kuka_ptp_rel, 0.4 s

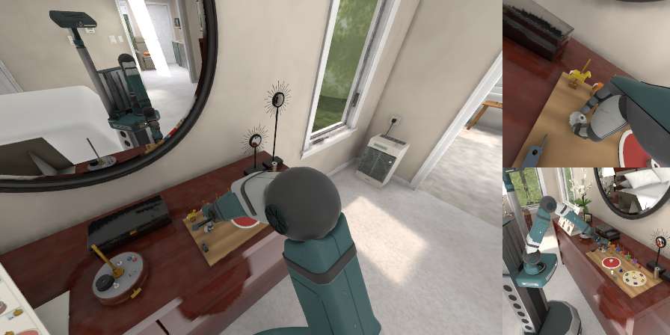R joints -37 25 116 1 15, 483 351 31, -7 15 -99, 91 42 0, 13, tips 15 27 124, 15 67 126, 6 44 74. Torso joints 489. Base. Camera 27 173 675, 80 0 -60, 0 -100 0

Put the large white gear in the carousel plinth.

PTP_REL {A1 -0.02, A2 0.07, A3 0.00, A4 -0.07, A5 0.01}
GRIP(0.0)
SET_thumb({thumb_x 0.1, thumb_y 5.9, thumb_z 0.0})
SET_index({index_x 1.1, index_y -8.8, index_z 0.2})
